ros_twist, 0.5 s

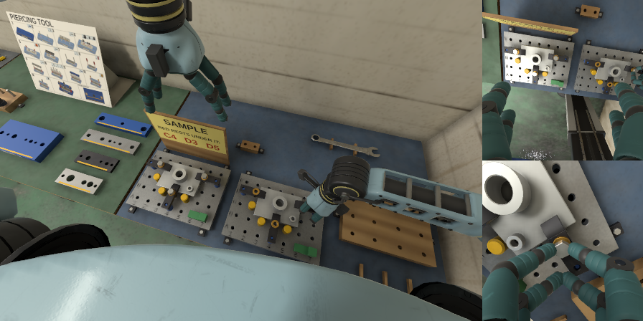R 304 -177 80, 0 0 -100, 77 -63 0, 10, tips 18 -14 130, 19 13 131, -19 5 127, -19 -5 127. L 362 142 396, 0 0 -100, 0 -100 0, 112, tips 19 66 131, 19 -66 131, -19 -66 131, -19 66 131. Base. Camera 118 9 652, 48 7 -87, 15 -99 0

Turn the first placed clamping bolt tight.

right_twist: {linear: {x: -0.007, y: 0.033, z: 0.000}, angular: {x: 0.00, y: 0.00, z: -2.02}}
right_gripper: {position: 0.000}
right_thumb: {thumb_x: 0.000, thumb_y: 0.000, thumb_z: 0.000}
right_index: {index_x: 0.000, index_y: 0.000, index_z: 0.000}
right_middle: {middle_x: 0.000, middle_y: 0.000, middle_z: 0.002}
right_ring: {ring_x: 0.000, ring_y: 0.000, ring_z: 0.000}
left_twist: {linear: {x: 0.000, y: 0.000, z: 0.000}, angular: {x: 0.00, y: 0.00, z: 0.00}}
left_gripper: {position: 0.112}
left_thumb: {thumb_x: 0.000, thumb_y: 0.000, thumb_z: 0.000}
left_index: {index_x: 0.000, index_y: 0.000, index_z: 0.000}
left_middle: {middle_x: 0.000, middle_y: 0.000, middle_z: 0.000}
left_ring: {ring_x: 0.000, ring_y: 0.000, ring_z: 0.000}
cmd_vel: {linear: {x: 0.000, y: 0.000}, angular: {z: 0.000}}
